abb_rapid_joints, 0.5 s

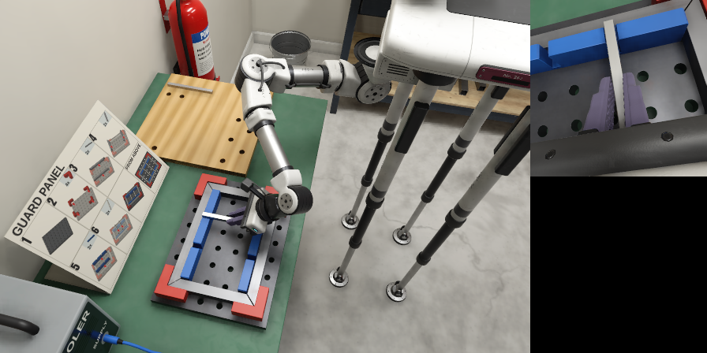R joints -25 105 -101 107 -116 103 126, 510 482 73, 72 5 -69, 7 -100 0, 12. Torso joints 623. Base. Camera 280 952 999, 16 -55 -82, -96 -29 0
MoveAbsJ [-24.8,105.3,-101.2,107.4,-115.8,103.2,125.8], vmax, fine, tool0;
g_MoveTo 11.5;
Set_torso [623.3];
Set_base [0.0,0.0,0.0];

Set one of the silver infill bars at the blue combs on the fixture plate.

MoveAbsJ [-25.1,104.4,-102.4,107.5,-116.9,102.8,126.7], vmax, fine, tool0;
g_MoveTo 0.0;
Set_base [-0.1,0.1,0.0];
